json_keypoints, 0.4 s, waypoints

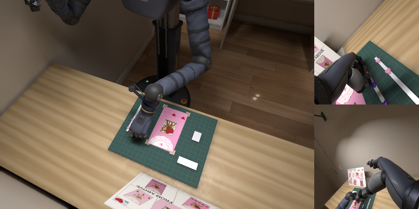R 449 -72 487, -9 93 -35, 94 20 28, 96, tips 15 -12 123, 21 106 124, 4 106 125, -13 107 122, -28 104 102. L 525 283 16, 0 0 -100, -100 0 0, 2, tips 18 -33 106, 19 -58 108, 7 -43 68, -10 -40 61, -21 -39 55. Camera 759 584 813, -42 -34 -84, -58 81 -4
{"right": {"points": [460.4, -184.4, 528.7, 395.0, -83.7, 470.8, 504.0, -61.0, 503.5], "thumb": [14.9, -12.0, 123.1], "index": [21.1, 105.6, 124.2], "middle": [3.9, 106.3, 125.3], "ring": [-12.5, 106.7, 121.6], "little": [-28.2, 104.3, 102.2]}, "left": {"points": [525.2, 282.8, 135.6, 514.1, 282.6, 15.6, 536.4, 282.5, 15.6], "thumb": [17.6, -33.3, 106.4], "index": [18.6, -57.7, 107.7], "middle": [6.7, -43.4, 68.3], "ring": [-9.9, -39.9, 60.6], "little": [-20.8, -39.4, 54.8]}}

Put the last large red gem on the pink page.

{"right": {"points": [460.7, -184.0, 528.6, 395.3, -83.4, 470.7, 504.2, -60.6, 503.4]}, "left": {"points": [500.4, 288.9, 149.6, 490.0, 288.7, 29.6, 510.0, 288.7, 29.6], "thumb": [17.5, -37.1, 104.3], "index": [19.3, -53.6, 106.0], "middle": [6.7, -43.4, 63.3], "ring": [-9.9, -40.9, 57.6], "little": [-21.2, -40.6, 51.5]}}
